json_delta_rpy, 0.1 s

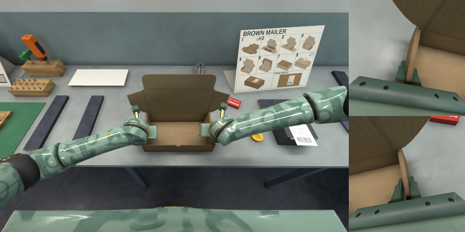R 444 -149 37, 50 2 -87, 0 -100 -2, 16. L 440 120 21, 47 0 -88, 0 -100 0, 9. Base. Head 0 55. Camera 123 0 602, 57 0 -82, 0 -100 0

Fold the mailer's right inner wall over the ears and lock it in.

{"right": {"position": {"x": -0.1, "y": -0.3, "z": 0.0}, "grip": 0.01}, "left": {"grip": 0.00}}
